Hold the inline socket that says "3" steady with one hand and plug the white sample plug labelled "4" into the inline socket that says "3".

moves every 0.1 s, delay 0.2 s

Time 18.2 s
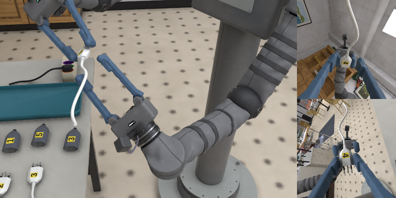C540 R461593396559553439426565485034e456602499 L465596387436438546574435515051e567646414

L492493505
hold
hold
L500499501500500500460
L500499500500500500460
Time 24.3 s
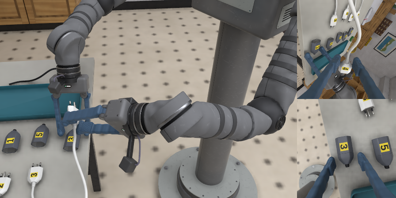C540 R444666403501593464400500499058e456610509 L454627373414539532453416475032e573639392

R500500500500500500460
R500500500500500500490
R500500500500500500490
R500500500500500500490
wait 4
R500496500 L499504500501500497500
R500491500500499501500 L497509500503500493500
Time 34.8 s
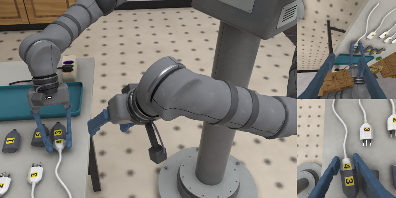C540 R438663387510591461403500475033e459601491 L474626370452576544414470459060e579610364

R516507489500509500500
R510508493
R505507496
hold
R500502500500501500500
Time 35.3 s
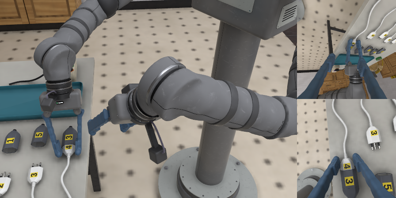C540 R444665382505592460401500486033e461603489 L474626370453576544414470459060e579610364

R500501500
hold
hold
R500500500500500500525
hold
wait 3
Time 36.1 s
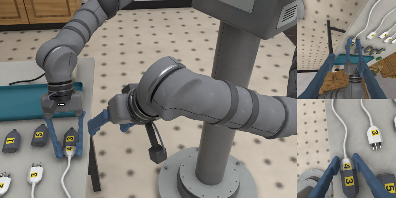C540 R444666382505591460401500488033e461604489 L475626370452576544414470459060e579610364

hold
R500498501
R499486505e495499507
R498471511
R497454517
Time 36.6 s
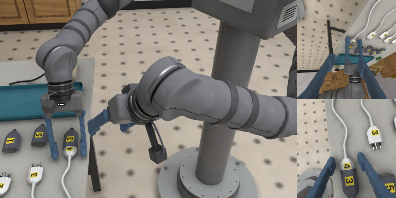C540 R444665382505591460401500488058e461604489 L475626370452576544414470459060e579610364

R497443521
R498444521
R499452519
R499468513
hold
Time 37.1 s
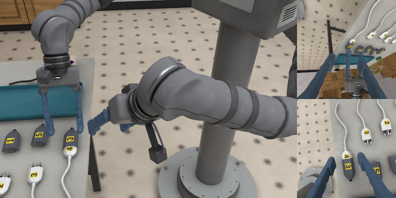C540 R443647389504591459401499488058e455598496 L475626370452576544414470459060e579610364

R500493503
hold
hold
hold
hold
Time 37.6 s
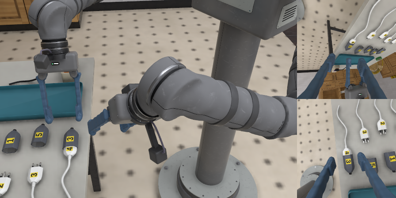C540 R443641391505591460401500488058e453594499 L475626370452576544414470459060e579610364

hold
hold
hold
hold
hold
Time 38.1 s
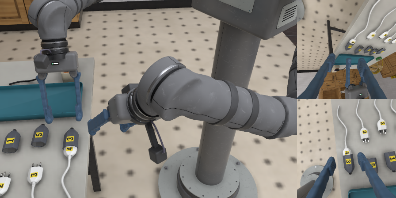C540 R443641391505591460401500488058e453594499 L475626370452576544414470459060e579610364

hold
hold
hold
hold
hold
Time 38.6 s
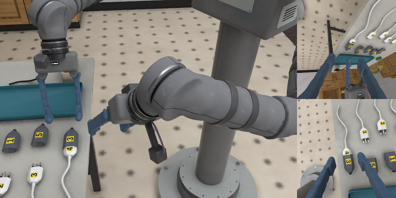C540 R443641391505591460401500488058e453594499 L475626370452576544414470459060e579610364

done
